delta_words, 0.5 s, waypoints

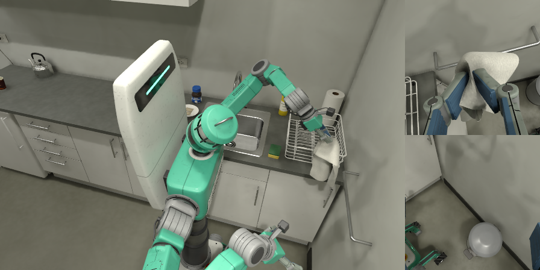R 264 815 426, 68 66 33, 38 8 -92, 116. L 507 702 822, 68 69 -26, -35 0 -94, 5. Base. Camera 1997, 0 64 77, 100 0 0

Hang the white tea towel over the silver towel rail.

R left 2 up 1 away 1 tipaway 0 L left 3 up 1 away 2 tipaway 0 close 5 B533490472
